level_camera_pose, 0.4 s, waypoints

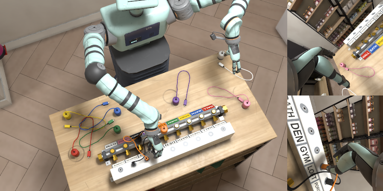R -21 1408 315, -35 89 -30, 59 -5 -81, 19, tips 13 17 104, 13 62 105, 5 37 62. L 348 1293 706, 0 100 0, -37 0 93, 81, tips 13 10 103, 18 -89 104, 3 -90 105. Base. Camera 1572, -4 92 39, 100 4 0
R495852329465589470559495419019t500500500i500500500m500500500 L587823427500600500463500593081t500500500i500500500m500500500 B500500500

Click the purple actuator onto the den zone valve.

R497849330465589470559495419020t499500500
